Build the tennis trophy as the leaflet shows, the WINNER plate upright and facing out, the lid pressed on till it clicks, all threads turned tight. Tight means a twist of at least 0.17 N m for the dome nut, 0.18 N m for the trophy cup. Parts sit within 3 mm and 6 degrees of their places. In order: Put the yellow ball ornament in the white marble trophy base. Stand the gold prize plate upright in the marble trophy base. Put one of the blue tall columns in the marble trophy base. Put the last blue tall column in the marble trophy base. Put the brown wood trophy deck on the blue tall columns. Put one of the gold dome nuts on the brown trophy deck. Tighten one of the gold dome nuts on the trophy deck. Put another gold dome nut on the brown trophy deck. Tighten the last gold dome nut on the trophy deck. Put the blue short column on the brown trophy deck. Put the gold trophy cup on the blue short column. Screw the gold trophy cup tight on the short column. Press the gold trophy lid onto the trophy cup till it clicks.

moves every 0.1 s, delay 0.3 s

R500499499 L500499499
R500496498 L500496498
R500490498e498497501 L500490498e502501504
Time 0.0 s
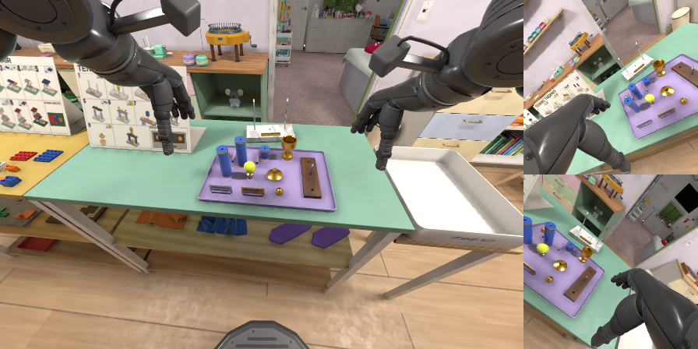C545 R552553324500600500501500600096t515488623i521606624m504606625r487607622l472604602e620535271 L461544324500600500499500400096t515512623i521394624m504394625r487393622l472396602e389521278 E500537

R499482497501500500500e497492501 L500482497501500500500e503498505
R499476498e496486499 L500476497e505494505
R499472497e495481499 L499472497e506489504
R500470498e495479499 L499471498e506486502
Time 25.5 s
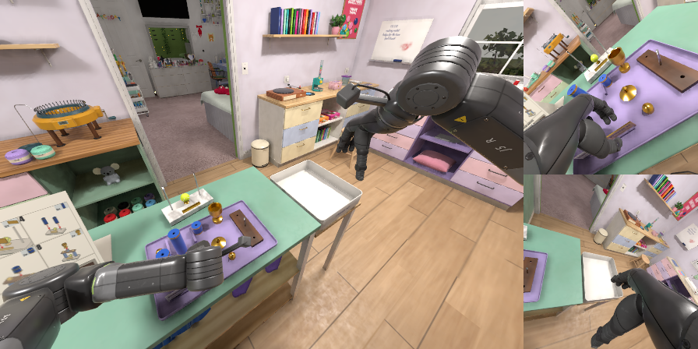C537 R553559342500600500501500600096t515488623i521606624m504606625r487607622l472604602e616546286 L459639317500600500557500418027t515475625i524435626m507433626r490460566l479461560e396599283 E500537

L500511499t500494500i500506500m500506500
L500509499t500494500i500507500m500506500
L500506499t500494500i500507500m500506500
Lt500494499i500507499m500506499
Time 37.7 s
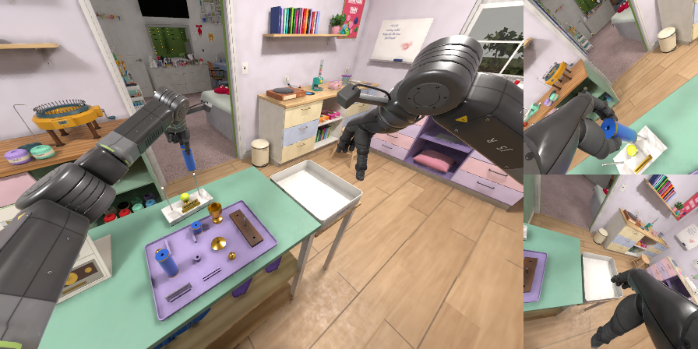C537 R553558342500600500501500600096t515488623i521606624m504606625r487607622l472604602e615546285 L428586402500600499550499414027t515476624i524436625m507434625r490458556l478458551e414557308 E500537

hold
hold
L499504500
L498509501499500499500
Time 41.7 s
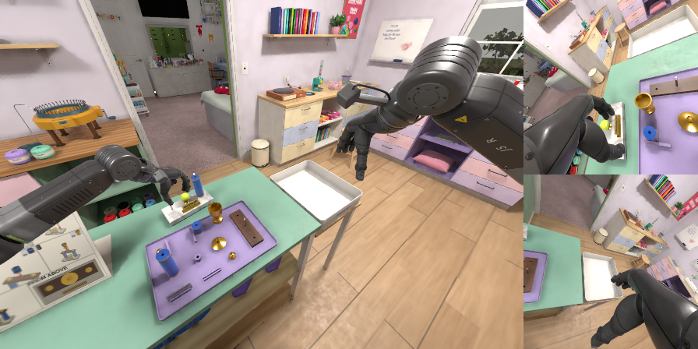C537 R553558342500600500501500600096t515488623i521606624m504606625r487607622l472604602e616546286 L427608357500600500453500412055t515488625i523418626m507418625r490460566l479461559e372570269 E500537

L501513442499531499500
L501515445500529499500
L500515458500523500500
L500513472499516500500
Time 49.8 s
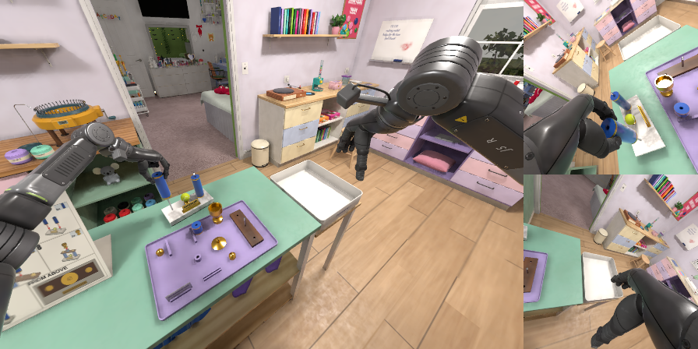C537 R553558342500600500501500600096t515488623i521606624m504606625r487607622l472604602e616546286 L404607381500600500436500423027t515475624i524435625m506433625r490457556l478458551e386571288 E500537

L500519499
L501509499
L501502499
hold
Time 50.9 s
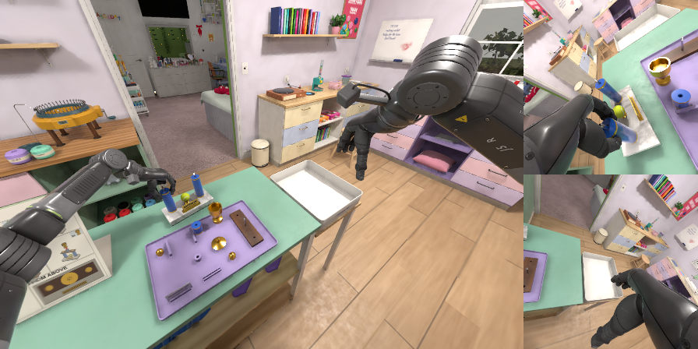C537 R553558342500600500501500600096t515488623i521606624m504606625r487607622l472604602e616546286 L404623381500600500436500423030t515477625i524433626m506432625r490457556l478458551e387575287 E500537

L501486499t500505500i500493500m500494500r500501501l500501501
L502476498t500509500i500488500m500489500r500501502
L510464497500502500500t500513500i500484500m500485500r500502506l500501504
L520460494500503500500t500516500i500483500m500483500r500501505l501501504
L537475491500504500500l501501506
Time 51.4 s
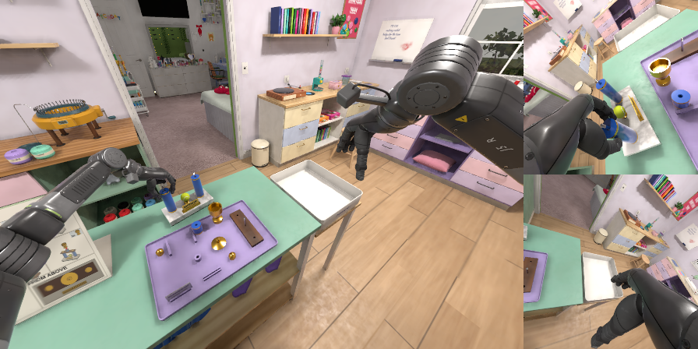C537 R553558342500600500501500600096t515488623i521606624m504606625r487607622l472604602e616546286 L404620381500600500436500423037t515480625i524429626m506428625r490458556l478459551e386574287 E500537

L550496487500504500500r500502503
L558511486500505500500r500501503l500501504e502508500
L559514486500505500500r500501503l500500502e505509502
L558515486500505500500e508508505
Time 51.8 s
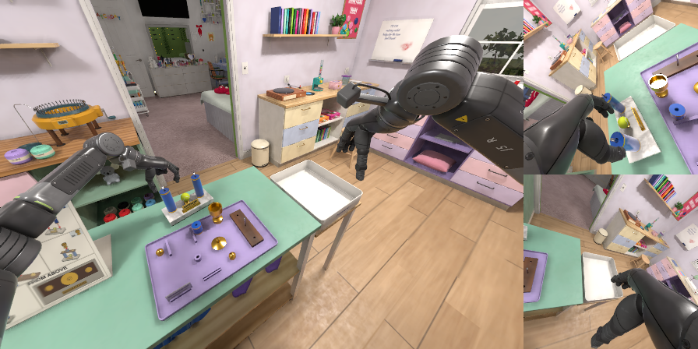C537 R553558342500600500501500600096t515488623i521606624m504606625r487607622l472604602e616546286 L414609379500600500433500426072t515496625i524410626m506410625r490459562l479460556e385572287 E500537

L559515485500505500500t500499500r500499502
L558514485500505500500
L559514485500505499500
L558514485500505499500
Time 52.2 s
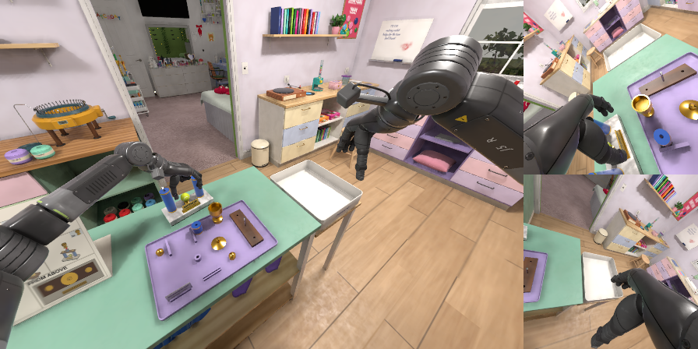C537 R553559342500600500501500600096t515488623i521606624m504606625r487607622l472604602e616546286 L436615373499600500428500430074t515498625i524410626m506409625r490461565l478461559e388575288 E500537

L558515485500505500500
L558515485500505500500e523509515
L556515486500505500500
L548524488500504500500
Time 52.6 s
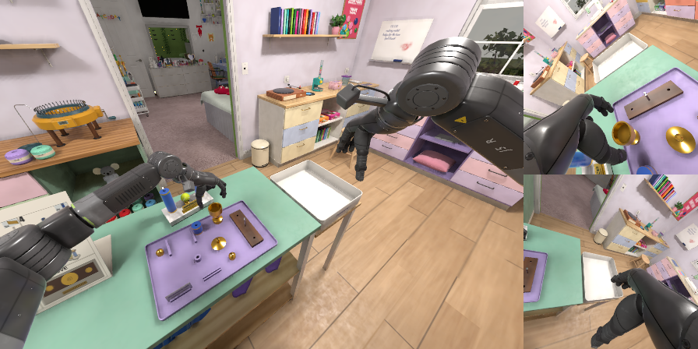C537 R553559342500600500501500600096t515488623i521606624m504606625r487607622l472604602e616546286 L459621368500600500424500435073t515497625i524410626m506409625r490460566l478461559e395580293 E500537

L538532490500504500500
L521534493500503500500
L508527497
L500515499501501499500
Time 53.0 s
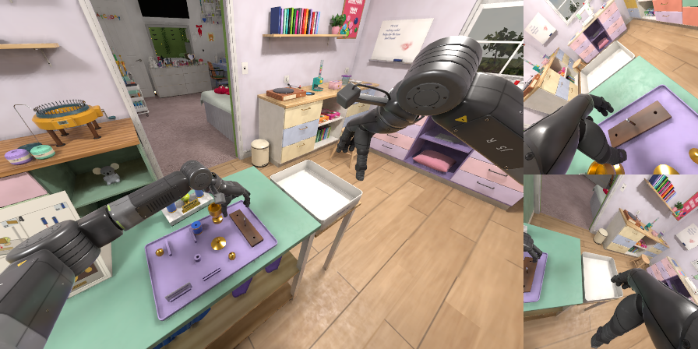C537 R553558342500600500501500600096t515488623i521606624m504606625r487607622l472604602e615546286 L479629363499600499420499440073t515497625i524410626m506409625r490460566l478461559e404585297 E500537

hold
hold
L499498499500500500500
hold
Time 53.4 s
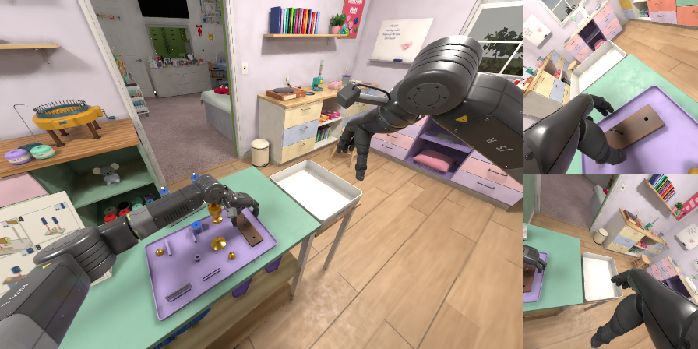C537 R553558342500600500501500600096t515488623i521606624m504606625r487607622l472604602e616546286 L483639362500600500418499442073t515497625i524410626m506409625r490460566l478461559e406589297 E500537

hold
L500499499
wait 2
L499513499t500497500i500504500m500505500
L499526499
L499528499t500497500m500505500
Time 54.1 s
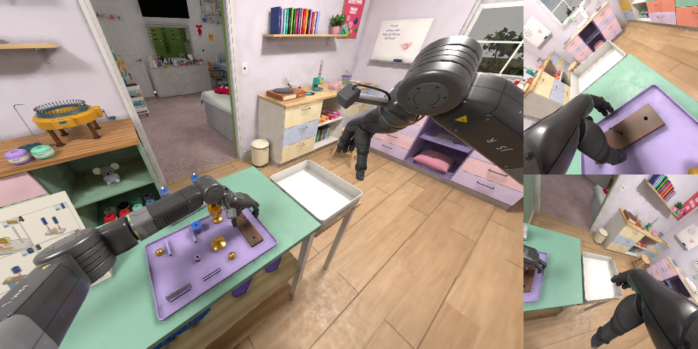C537 R553558342500600500501500600096t515488623i521606624m504606625r487607622l472604602e616546286 L483639362500600500418499442073t515497625i524410626m506409625r490460566l478461559e406589297 E500537

L499518500t500497500i500504500m500505500
L499508499t500497500i500504500m500505500
Lt500497500i500504500m500505500
L500499499t500497500i500504500m500505500
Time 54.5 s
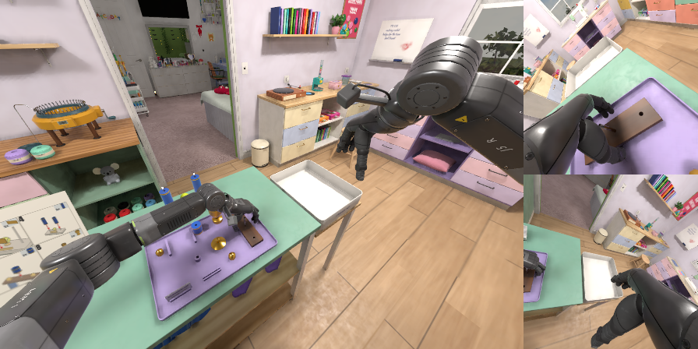C537 R553558342500600500501500600096t515488623i521606624m504606625r487607622l472604602e616546286 L483648362500600500418499442065t515494625i524414626m506415625r490460566l478461559e408593295 E500537

Lt500497500i500505500m500505500
Lt500497500m500505500
Lt500496500i500505500m500505500
Li500505500m500505500
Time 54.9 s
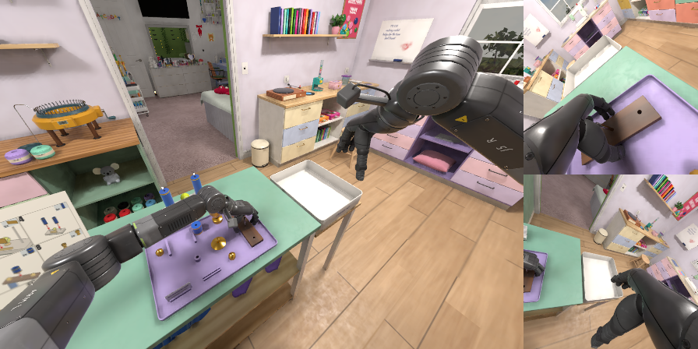C537 R553558342500600500501500600096t515488623i521606624m504606625r487607622l472604602e616546286 L483649362500600500418499442056t515491625i524419626m506421625r490460566l478461559e408593295 E500537

Lt500501500i500506500m500501500
Li500506500
Lt500493499i500503499m500503499
Lt501480497i499506498m500509497r500500497l501500498
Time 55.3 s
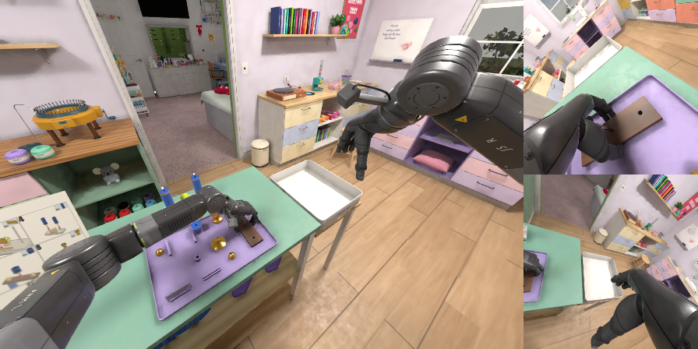C537 R553558342500600500501500600096t515488623i521606624m504606625r487607622l472604602e616546286 L483649362500600500418499442050t515489625i524425626m506425626r490460566l478461559e408593295 E500537

L499499499t502469494i499511497m499513496
Lt502470494i498514497m499514496r500500497l501500497
L499499499t502470494i498516497m499516496r500500497
Lr500500497l501500498
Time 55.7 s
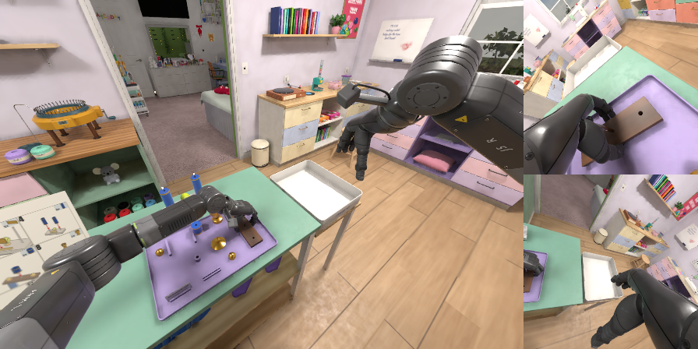C537 R553558342500600500501500600096t515488623i521606624m504606625r487607622l472604602e616546286 L483649362500600500418499442047t515487624i524425625m506425625r490460564l479461558e408593295 E500537

Lr500500497l500500498
Li499515497m500515495r500500497l500500498
L499494499
L499486499t502469493r500499497l500499498
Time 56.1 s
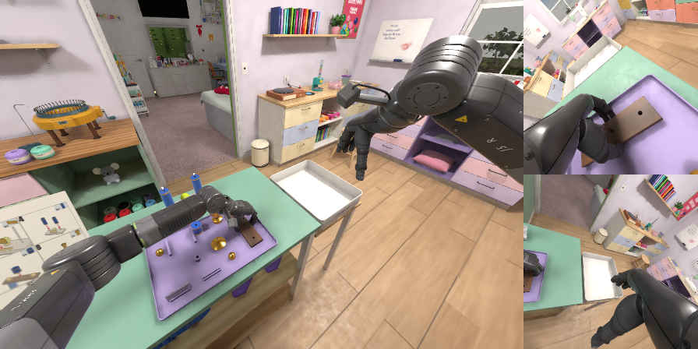C537 R553558342500600500501500600096t515488623i521606624m504606625r487607622l472604602e616546286 L483649362500600500418500443046t515487624i523426625m506426625r490460561l479460555e408593295 E500537

L499472500500497500500
L499459500500491500500e492482506
L497449501500484500500r500499499l500499498e490478506
L493447502500476500500
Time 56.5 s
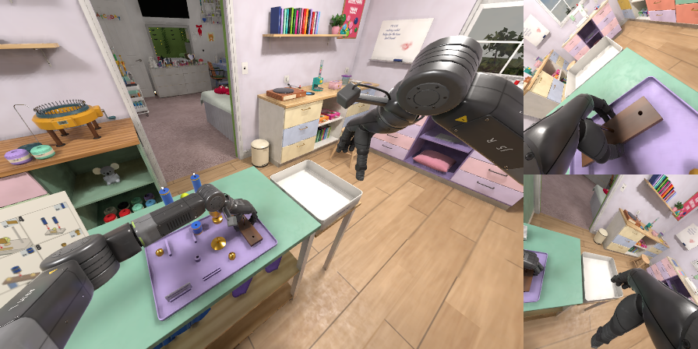C537 R553558342500600500501500600096t515488623i521606624m504606625r487607622l472604602e616546286 L483644362500600500419499442046t515487624i524426625m506426625r490459558l478460553e407591295 E500537

L484450506500471500500
L474456510500469500500r499499499
L464465515500469500500
L457474518500469500500
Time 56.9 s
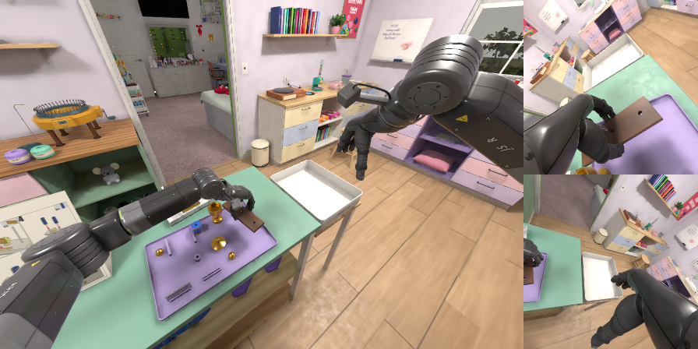C537 R553558342500600500501500600096t515488623i521606624m504606625r487607622l472604602e616546286 L480625363500600500439500421046t515487624i524426625m506426625r490458557l478459551e403583297 E500537

L453482520500469501500
L451485521500469501500
L452486520500470501500
L451486520500469500500e497489501
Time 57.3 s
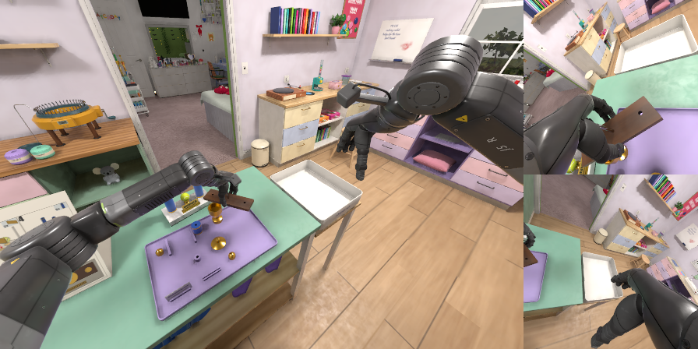C537 R553558342500600500501500600096t515488623i521606624m504606625r487607622l472604602e616546286 L465614370500600500477500403046t515487624i524426625m506426625r490458556l478459551e399579297 E500537

L451486520501469500500e499488503
L452486520501469501500e502488505
L452487520500470501500
L453486521500470501500
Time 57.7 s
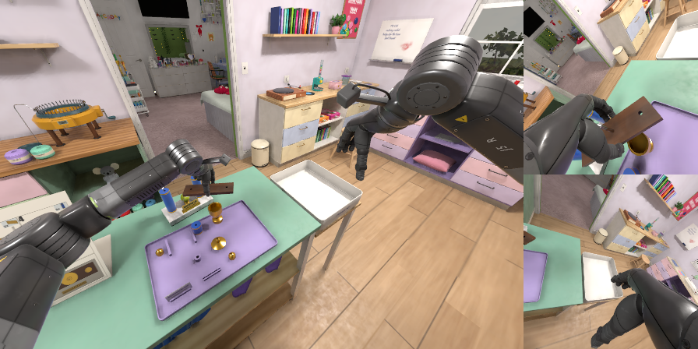C537 R553559342500600500501500600096t515488623i521606624m504606625r487607622l472604602e616546286 L446609379500600500519500402046t515487624i524426625m506426625r490458556l478459551e397575297 E500537

L452489521501471500500
L454494519501475501500
L462502515501483501500
L475510510500492501500
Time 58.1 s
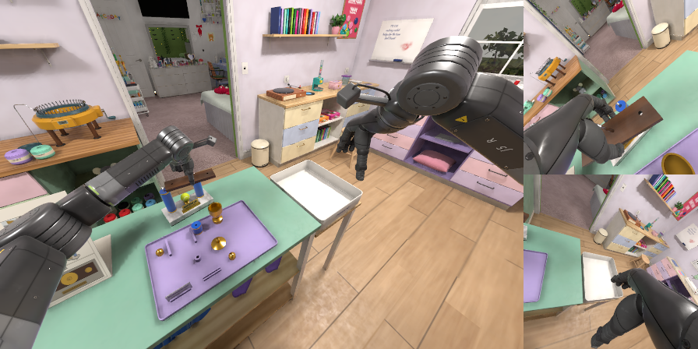C537 R553558342500600500501500600096t515488623i521606624m504606625r487607622l472604602e616546286 L427605387500600500556500417046t515487624i524426625m506426625r490458556l478459551e400571300 E500537

L489512504500498500500
L496507501
hold
hold
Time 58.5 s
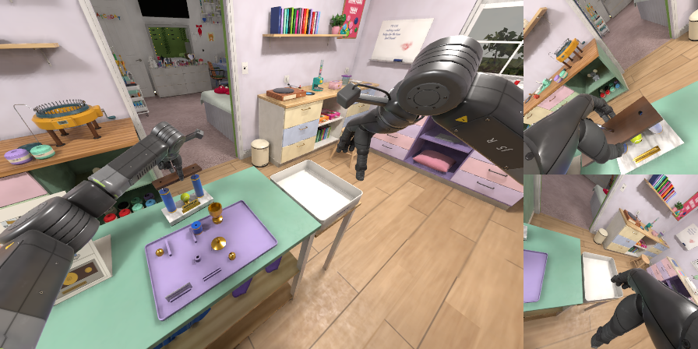C537 R553558342500600500501500600096t515488623i521606624m504606625r487607622l472604602e616546285 L416608392500600499568500427046t515487624i524426625m506426625r490458556l478459551e403571301 E500537

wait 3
L499499500
L499500500500500501500
L499501500
L500501500
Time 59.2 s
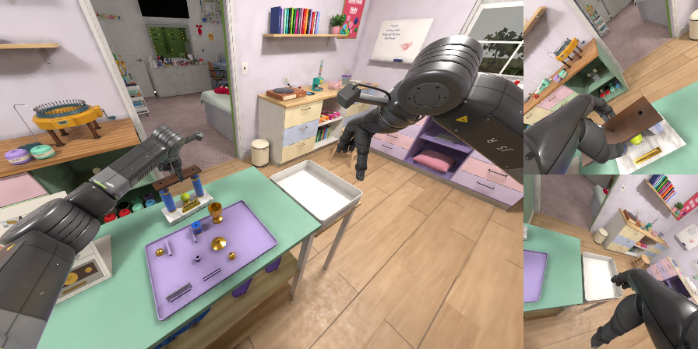C537 R553558342500600500501500600096t515488623i521606624m504606625r487607622l472604602e616546286 L415608392500600500568500427046t515487624i524426625m506426625r490458556l478459551e403572301 E500537

L499501500
L499500500
L500500500
L500501499
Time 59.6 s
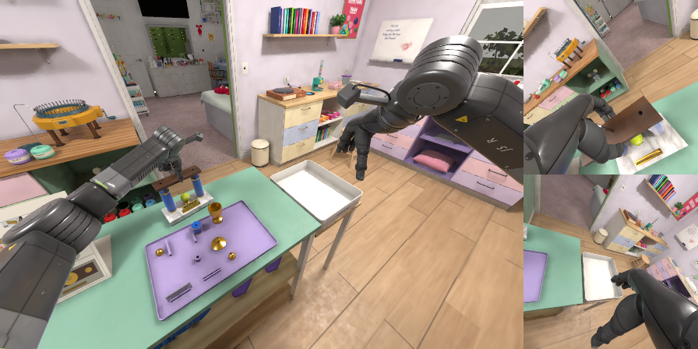C537 R553558342500600500501500600096t515488623i521606624m504606625r487607622l472604602e616546286 L415609393499600500568501427046t515487624i524426625m506426625r490458556l478459551e403572301 E500537

L500501499
L500502498
L500502499
L500503499
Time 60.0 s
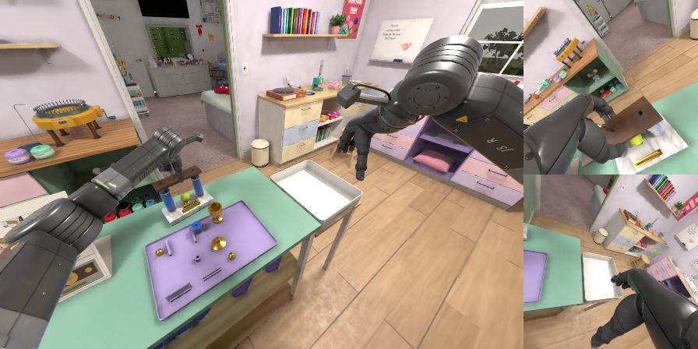C537 R553558342500600500501500600096t515488623i521606624m504606625r487607622l472604602e616546286 L415610393499600500568501427046t515487624i524426625m506426625r490458556l478459551e403572301 E500537

L500503499
L500504499
L500504499
L500504499
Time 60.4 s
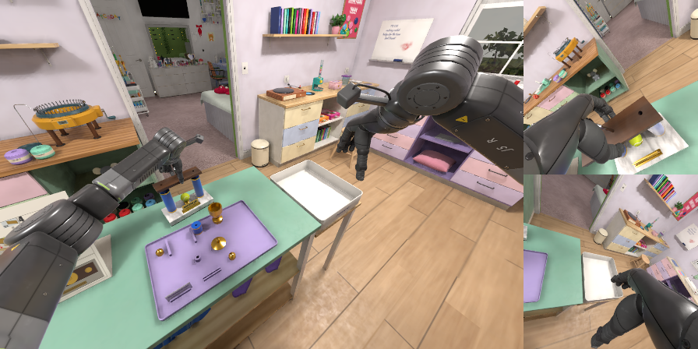C537 R553558342500600500501500600096t515488623i521606624m504606625r487607622l472604602e616546286 L415612393499600500568501427046t515487624i524426625m506426625r490458556l478459551e403573301 E500537

L501503498
L500499499
hold
hold
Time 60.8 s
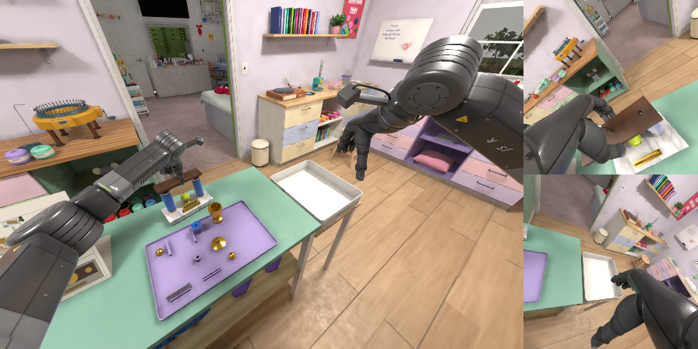C537 R553558342500600500501500600096t515488623i521606624m504606625r487607622l472604602e616546286 L415613393499600500568501427046t515487624i524426625m506426625r490458556l478459551e403574301 E500537

hold
hold
hold
hold
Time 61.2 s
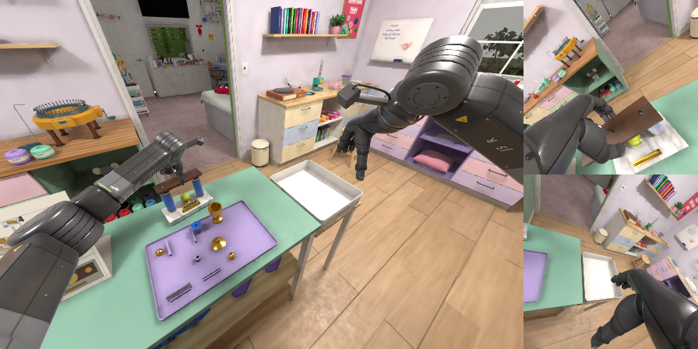C537 R553558342500600500501500600096t515488623i521606624m504606625r487607622l472604602e616546286 L415613393499600500568501427046t515487624i524426625m506426625r490458556l478459551e404573301 E500537

L500497498
hold
L501497498
L501498498500500501500
hold
L501500499
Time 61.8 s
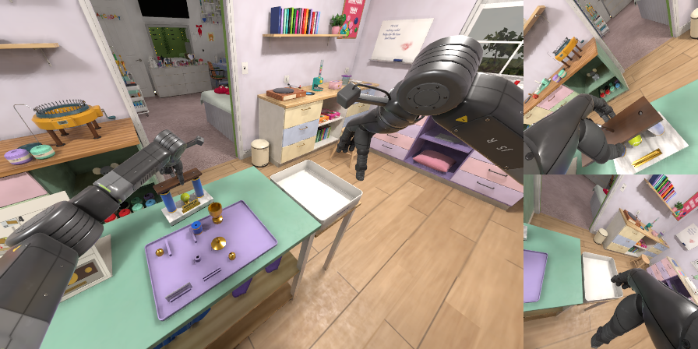C537 R553558342500600500501500600096t515488623i521606624m504606625r487607622l472604602e616546286 L415613393499600500568501427046t515487624i524426625m506426625r490458556l478459551e403573301 E500537

L500501499
L500502499
L500501499
L500502499
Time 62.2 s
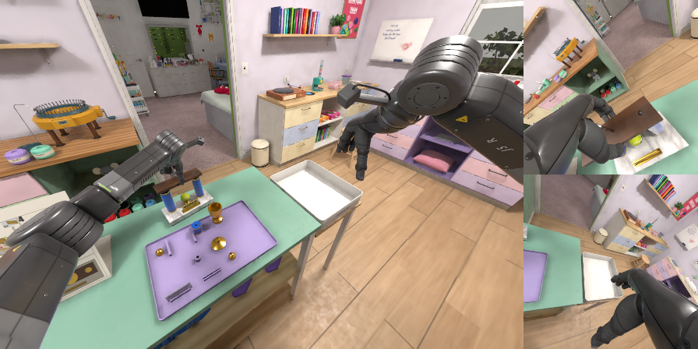C537 R553558342500600500501500600096t515488623i521606624m504606625r487607622l472604602e616546286 L415613393498600500568501427046t515487624i524426625m506426625r490458556l478459551e404574301 E500537

L500502499
L500503499
L500502499
L500503498
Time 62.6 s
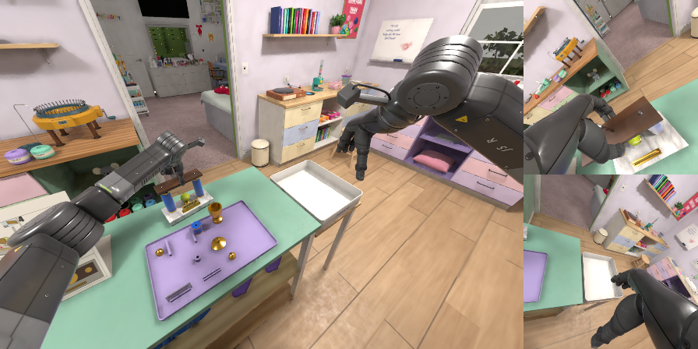C537 R553558342500600500501500600096t515488623i521606624m504606625r487607622l472604602e616546286 L415614393498600500568501427046t515487624i524426625m506426625r490458556l478459551e404574301 E500537

hold
hold
L500499499
hold
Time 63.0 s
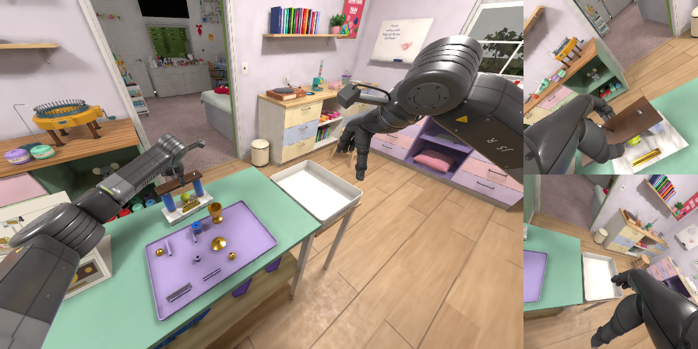C537 R553558342500600500501500600096t515488623i521606624m504606625r487607622l472604602e616546286 L415616393498600500568501427046t515487624i524426625m506426625r490458556l478459551e404575301 E500537

hold
Lt502478497i499510498m500511497
L500498499t500494499i500503499m500503499
Lt500501500i500499500m500499500
L500497499t500501500i500499500m500499500
Lt500501500i500498500m500498500
L500495499t500502500i500498500m500498500
L500487499t500504500i500492500m500492500r500501502l500501501
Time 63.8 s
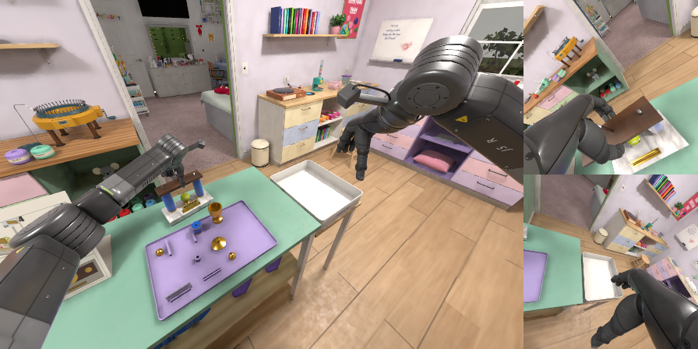C537 R553558342500600500501500600096t515488623i521606624m504606625r487607622l472604602e616546286 L415616393498600500568501427050t515489624i524425625m506425626r490458556l478459551e404575301 E500537

L500476499t500504500i500492500m500492500r500500504l500501503
L500462499t500501500r500501503
L500454499t500498500r500501507l501501506
L500457499l501500504
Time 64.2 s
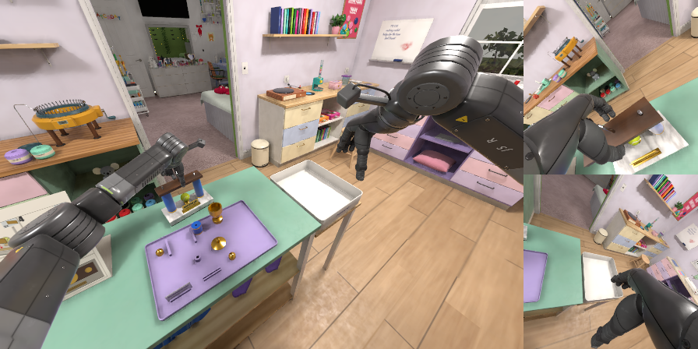C537 R553558342500600500501500600096t515488623i521606624m504606625r487607622l472604602e616546286 L415613393498600500568501427058t515492624i524420626m507420626r490458557l478459551e404573301 E500537

L501468498
L500483498r500500502l500500502
hold
Lr500500501
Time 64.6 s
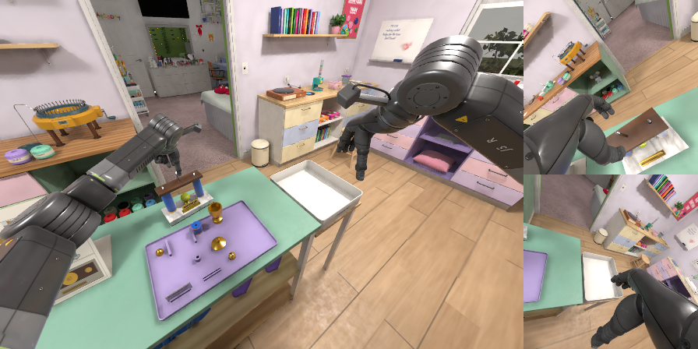C537 R553558342500600500501500600096t515488623i521606624m504606625r487607622l472604602e616546286 L415597393498600500568501427061t515492624i524416625m507416626r490460564l478460557e404567303 E500537

hold
L500499499l501500501
B503497496
Ll501501501 B510489484
B520476468
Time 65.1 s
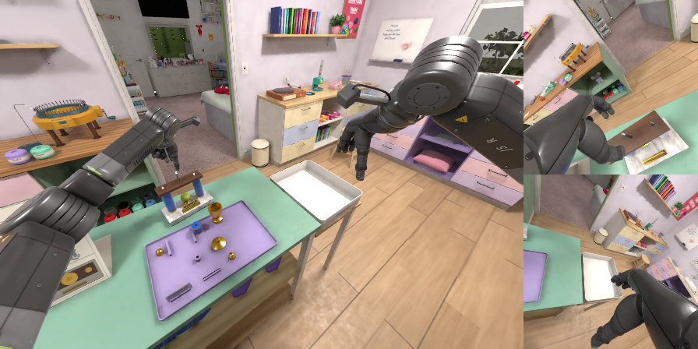C537 R553558342500600500501500600096t515488623i521606624m504606625r487607622l472604602e616546286 L415594393498600500568501427061t515491624i524416625m507416626r490460566l478460559e404566303 E500537

B529465454
B535458446
B536456443
B533458446
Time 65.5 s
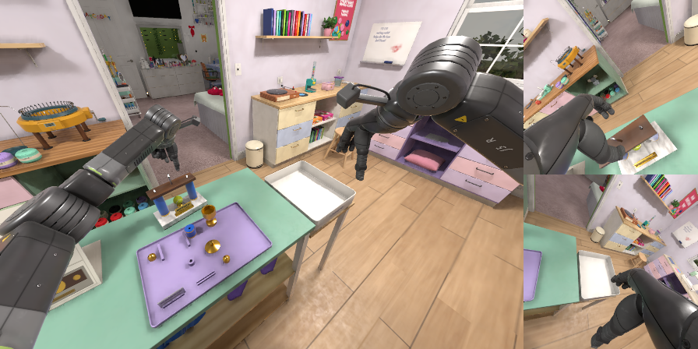C537 R554558342501600501501499600096t515488623i521606624m504606625r487607622l472604602e622546287 L416594393499600500568501427061t515491624i524416625m507416626r490460566l479461560e411566309 E500537

B528465454
B519477469
B509490485
hold
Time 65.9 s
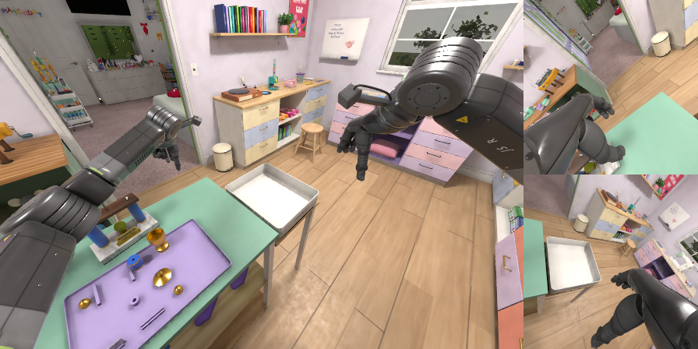C537 R553559341499600499501501600096t515488623i521606624m504606625r487607622l472604602e617546283 L415595392497600499568501427061t515491624i524416625m507416626r490460566l479461560e405566303 E500537

hold
hold
hold
hold
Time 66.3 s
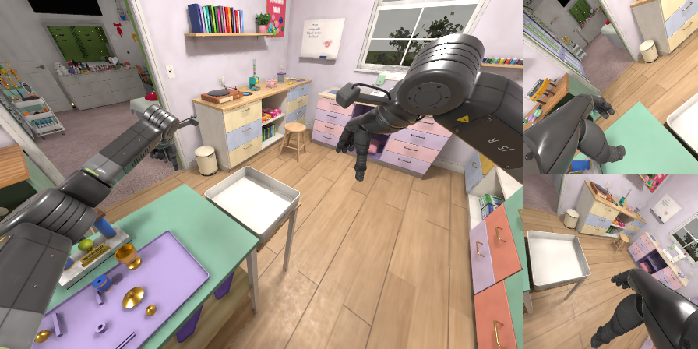C537 R552558341500600500501500600096t515488623i521606624m504606625r487607622l472604602e616546286 L414594392498600500569501427061t515491624i524416625m507416626r490460566l479461560e403566303 E500537

hold
hold
hold
hold
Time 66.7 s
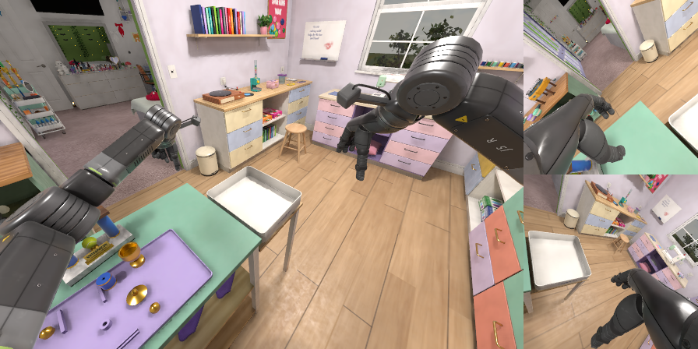C537 R553559342500600500501500600096t515488623i521606624m504606625r487607622l472604602e616546285 L415595393498600499568501427061t515491624i524416625m507416626r490460566l479461560e404566303 E500537

hold
E501500
E514501
E539503
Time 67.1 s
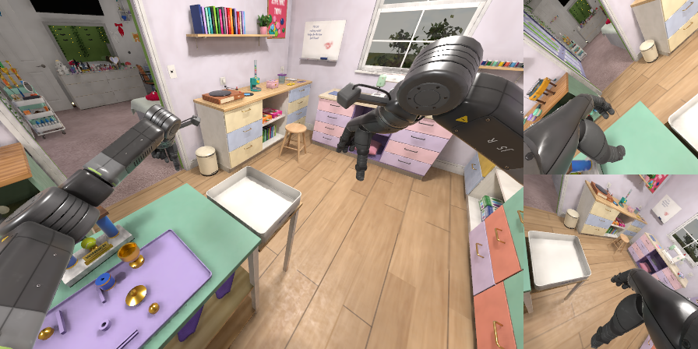C537 R553558342500600500501500600096t515488623i521606624m504606625r487607622l472604602e616546286 L415594393498600500568501427061t515491624i524416625m507416626r490460566l479461560e404566303 E500537

E573507
E606510
E632512
E646513
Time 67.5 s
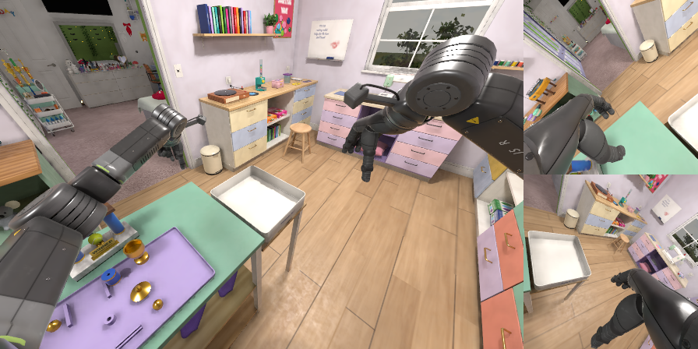C537 R562558337500600500509500600096t515488623i521606624m504606625r487607622l472604602e620546276 L429594399498600500562501422061t515491624i524416625m507416626r490460566l479461560e411566311 E505537

E648513
E638512
E615510
E582507
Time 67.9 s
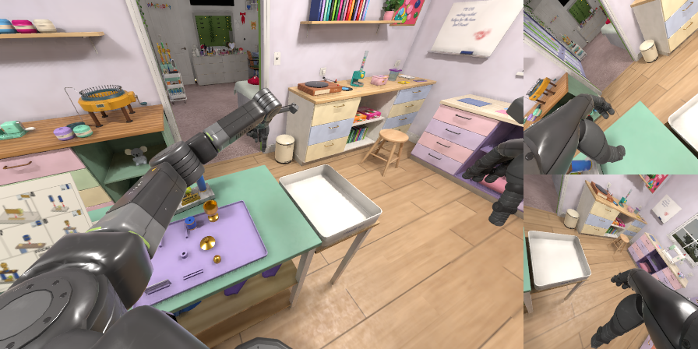C540 R609557290500600500559500581096t515488623i521606624m504606625r487607622l472604602e628545207 L527593411498600501513501401061t515491624i524416625m507416626r490460566l479461560e466565345 E536540

hold
hold
hold
hold
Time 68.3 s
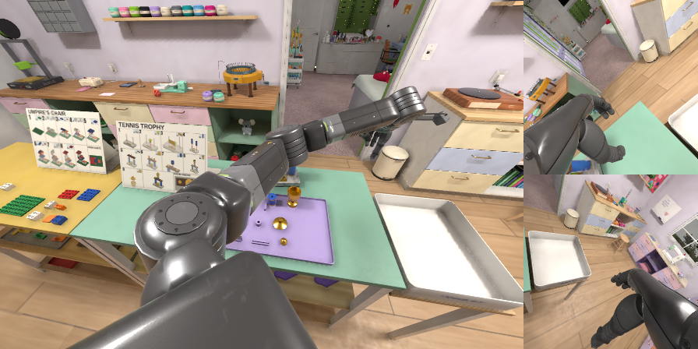C542 R625557234500600500589500545096t515488623i521606624m504606625r487607622l472604602e604544152 L607593379499600502466501406061t515491624i524416625m507416626r490460566l479461560e523564348 E563542

hold
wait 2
L489502500t500495500i500504500m500505500
L478505500500499500500i500505500
L462510501500498500500t500495500i500505500m500505500
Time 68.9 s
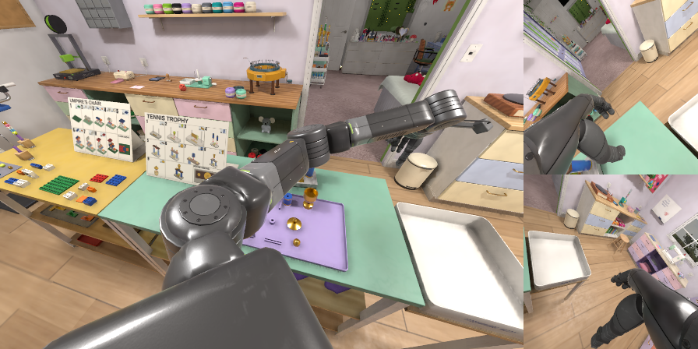C542 R625556228500600500591500541096t515488623i521606624m504606625r487607622l472604602e600544147 L614593374499600502462501407061t515491624i524416625m507416626r490460566l479461560e528564347 E566542

L452513501500498500500t500496500i500505500m500505500
L444516502500498500500t500496500i500505500
L443516501499497500500t500496500
L442517501499497500500t500496500m500503499e444504517
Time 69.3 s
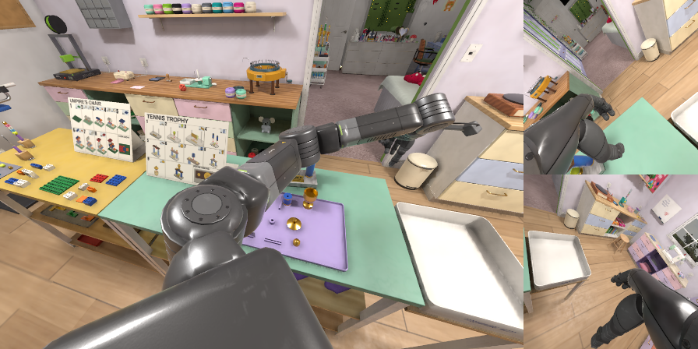C542 R625557228500600500591500541096t515488623i521606624m504606625r487607622l472604602e600544147 L604595375499600502464502407051t515486624i524421625m507421626r490460566l479461560e516569353 E566542

L442517500499497500500t500489498i499506499m500506498r500500498l500499498e442500514
L442517501499497500500t500499500i500501500m500501500r501500500l500499500
L443517500i500499500m500498500l500500501
L443517501499498501500m500497501r500500501l500500501
